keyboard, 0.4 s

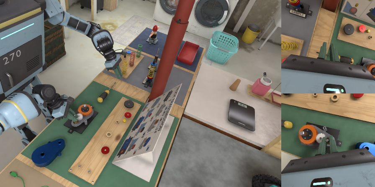R -198 815 572, 54 84 4, 6 0 -100, 11. L -1 768 879, 48 86 -18, -34 -1 -94, 12. Base. Camera 884, 12 71 69, 99 -16 0

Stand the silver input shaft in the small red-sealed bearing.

R> z14
